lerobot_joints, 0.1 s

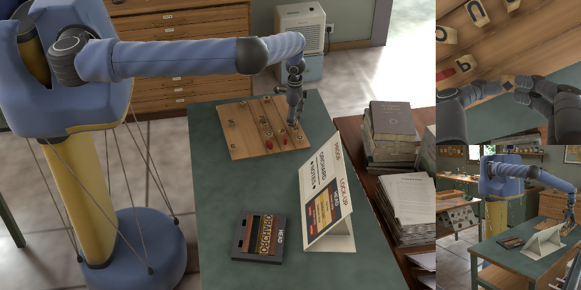R joints 95 12 -115 83 -67 7 91, 822 28 34, 0 0 -100, 33 94 0, 19, tips 0 -22 158, 15 19 160, -15 19 160. Torso joints 781. Camera 592 -1601 1289, -5 77 -64, 100 0 -7
{"j1.pos": 94.9, "j2.pos": 12.1, "j3.pos": -115.0, "j4.pos": 83.4, "j5.pos": -66.5, "j6.pos": 6.9, "j7.pos": 91.3, "grip.pos": 12, "thumb_x.pos": 0.0, "thumb_y.pos": -22.2, "thumb_z.pos": 158.3, "index_x.pos": 15.2, "index_y.pos": 18.9, "index_z.pos": 160.0, "middle_x.pos": -15.2, "middle_y.pos": 19.1, "middle_z.pos": 159.5, "t1.pos": 781.4}

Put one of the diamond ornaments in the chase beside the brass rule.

{"j1.pos": 96.6, "j2.pos": 12.8, "j3.pos": -114.5, "j4.pos": 84.9, "j5.pos": -67.4, "j6.pos": 7.9, "j7.pos": 91.4, "grip.pos": 2, "thumb_x.pos": 0.0, "thumb_y.pos": -19.4, "thumb_z.pos": 157.2, "index_x.pos": 15.2, "index_y.pos": 17.3, "index_z.pos": 159.6, "middle_x.pos": -15.2, "middle_y.pos": 17.8, "middle_z.pos": 158.8, "t1.pos": 781.4}
